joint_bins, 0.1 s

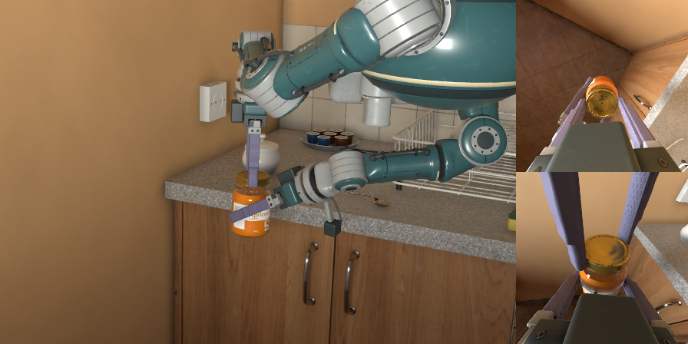R joints -19 -10 -32 95 -71 -45 67, 344 -61 50, 85 -15 -50, -18 -98 -1, 70. L joints 56 -13 -61 62 42 -101 90, 342 -59 120, 1 0 -100, 50 -87 0, 59. Torso joints 731. Camera -271 1190 526, 42 -87 -28, -90 -44 3

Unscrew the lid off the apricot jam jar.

128 128 128 128 128 128 128 191 130 130 124 129 132 129 171 156 128
